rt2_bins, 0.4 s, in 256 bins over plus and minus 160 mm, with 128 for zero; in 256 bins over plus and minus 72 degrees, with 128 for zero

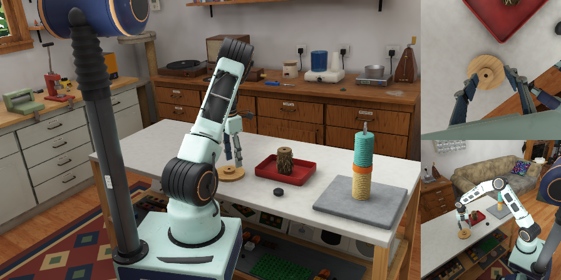R 572 22 76, 1 -2 -100, -77 -64 1, 70. Base. Camera -746 -307 726, 88 28 -38, 26 -96 -9

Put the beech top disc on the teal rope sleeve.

0 133 145 124 130 130 131 126 128 128 128
